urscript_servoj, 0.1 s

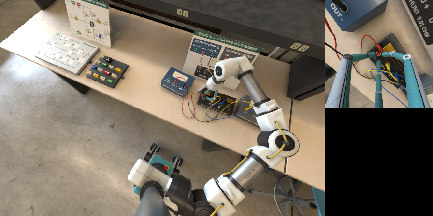R joints 116 25 -98 74 -76 92 -69, 636 -44 81, 3 2 -100, 47 -88 0, 23, tips 0 -18 200, 15 9 200, -15 9 200. Torso joints 233. Base. Camera 162 21 849, 31 18 -93, 48 -88 -1
servoj([2.0222, 0.4329, -1.7027, 1.2885, -1.3277, 1.6080, -1.2097])
rq_move(222)
set_thumb([0.000, -0.018, 0.200])
set_index([0.015, 0.009, 0.200])
set_middle([-0.015, 0.009, 0.200])
set_torso([0.233])
set_base([0.000, 0.000, 0.0000])

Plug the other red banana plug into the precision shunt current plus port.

servoj([2.0753, 0.4073, -1.6769, 1.2343, -1.2960, 1.6812, -1.2455])
rq_move(213)
set_thumb([0.000, -0.021, 0.200])
set_index([0.018, 0.010, 0.200])
set_middle([-0.018, 0.010, 0.200])
